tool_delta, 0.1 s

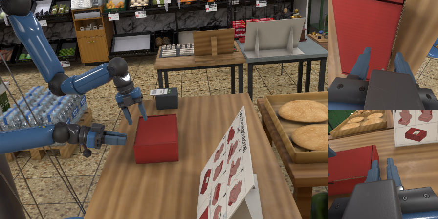R -209 603 1126, 98 21 -2, -2 0 -100, 18. L -165 596 1269, 21 98 -5, -98 21 3, 52. Base. Camera 1538, -4 41 91, 100 10 0

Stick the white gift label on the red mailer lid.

R500499499500500500500 L444496492506508504484 B500500500
